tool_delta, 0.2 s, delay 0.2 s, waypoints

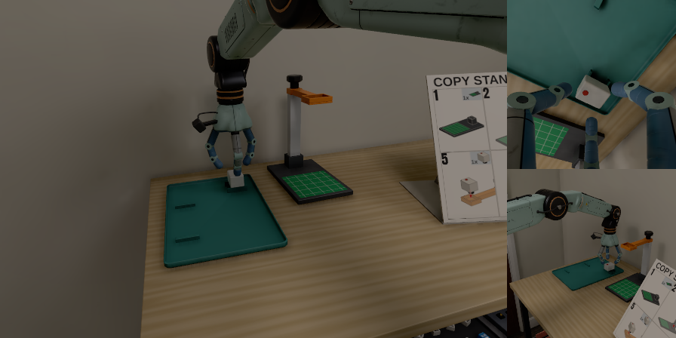R -58 283 701, -1 100 0, -23 0 97, 59, tips 0 -37 146, 33 19 146, -32 19 146. Base. Camera 355, -2 39 92, 100 4 0

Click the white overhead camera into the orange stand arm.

R499500524500499499487t500507500i494497500m506496500 B499500500
